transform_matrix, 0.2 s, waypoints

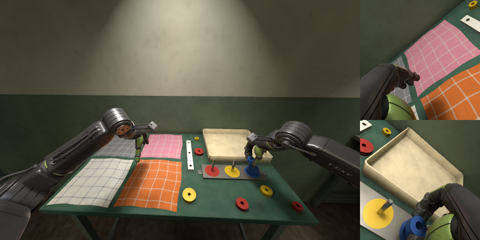R 528 -297 922, 0 0 -100, 100 1 0, 23, tips 15 27 124, 24 65 125, 6 65 126, -10 43 56, -22 42 51. L 535 189 952, 0 0 -100, -100 0 0, 96, tips 15 12 123, 21 -106 124, 4 -106 125, -13 -107 122, -28 -104 102. Base. Camera 114 3 1310, 90 4 -44, 4 -100 0
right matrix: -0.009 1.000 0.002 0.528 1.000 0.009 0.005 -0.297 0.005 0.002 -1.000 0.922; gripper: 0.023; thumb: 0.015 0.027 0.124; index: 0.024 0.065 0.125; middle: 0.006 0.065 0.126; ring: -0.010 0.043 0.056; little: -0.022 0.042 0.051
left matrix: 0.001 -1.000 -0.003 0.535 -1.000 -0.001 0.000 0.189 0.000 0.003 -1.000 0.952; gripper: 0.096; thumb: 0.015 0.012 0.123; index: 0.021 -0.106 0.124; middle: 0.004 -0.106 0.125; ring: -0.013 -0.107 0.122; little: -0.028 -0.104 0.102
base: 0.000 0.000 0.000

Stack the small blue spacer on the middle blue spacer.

right matrix: -0.008 1.000 0.004 0.542 1.000 0.008 0.003 -0.321 0.003 0.004 -1.000 0.923; gripper: 0.009; thumb: 0.016 0.047 0.118; index: 0.023 0.056 0.122; middle: 0.006 0.054 0.122; ring: -0.011 0.043 0.056
left matrix: 0.001 -1.000 -0.001 0.534 -1.000 -0.001 0.000 0.189 0.000 0.001 -1.000 0.952
